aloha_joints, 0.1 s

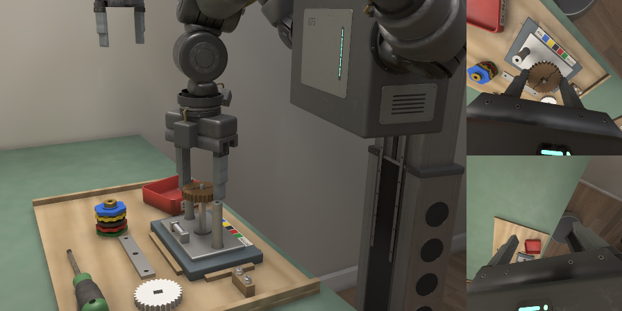R joints 144 19 -136 94 -64 48 -159, 530 -240 1168, 0 0 -100, -71 -70 0, 110. L joints 120 29 -123 124 -61 12 37, 445 216 964, 0 0 -100, -60 80 0, 63. Torso joints 707. Camera 589 906 1239, -26 -92 -30, -96 27 0
[2.098, 0.508, -2.148, 2.168, -1.069, 0.213, 0.654, 0.57, 2.515, 0.338, -2.377, 1.648, -1.109, 0.840, -2.778, 1.00, 0.707]

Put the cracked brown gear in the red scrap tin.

[2.154, 0.510, -2.117, 2.168, -1.094, 0.285, 0.670, 0.48, 2.515, 0.339, -2.377, 1.647, -1.108, 0.840, -2.779, 1.00, 0.707]
